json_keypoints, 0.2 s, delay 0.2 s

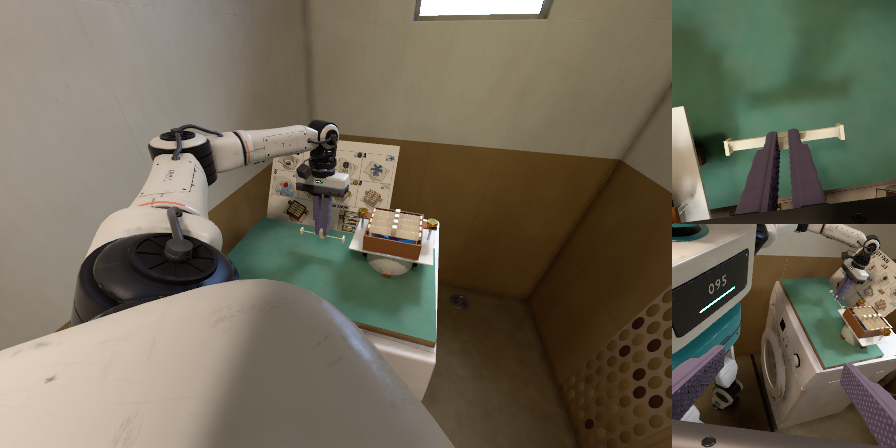R 335 -118 442, -26 77 -58, 92 38 8, 128. L 344 617 95, -8 -8 -99, -69 72 0, 11. Base. Head 63 36. Camera 110 78 536, 37 72 -58, 89 -46 0
{"right": {"points": [366.0, -210.6, 512.0, 266.5, -146.1, 435.8, 403.1, -90.5, 448.1]}, "left": {"points": [353.2, 626.0, 213.8, 333.4, 627.9, 94.5, 354.8, 605.7, 94.5]}, "base": [0.0, 0.0, 0.000], "head": [1.095, 0.624]}

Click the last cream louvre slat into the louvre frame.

{"right": {"points": [365.8, -210.8, 512.0, 266.3, -146.3, 435.8, 402.9, -90.7, 448.2]}, "left": {"points": [352.0, 580.8, 287.1, 363.8, 603.0, 169.4, 369.0, 583.8, 168.0]}}
